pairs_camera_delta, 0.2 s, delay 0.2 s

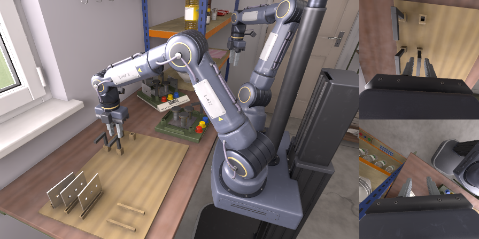R 295 -315 1178, -2 84 54, 29 52 -80, 40. L -248 54 839, -2 82 58, 95 20 -26, 27. Base. Camera 1482, 2 -84 -54

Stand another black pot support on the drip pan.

R: position x=+0 y=+0 z=+0 | L: position x=-1 y=+33 z=+23 rotation rx=+0.2 ry=+0.1 rz=+0.0 | base forward=+0 left=+0 turn_left=+0.0
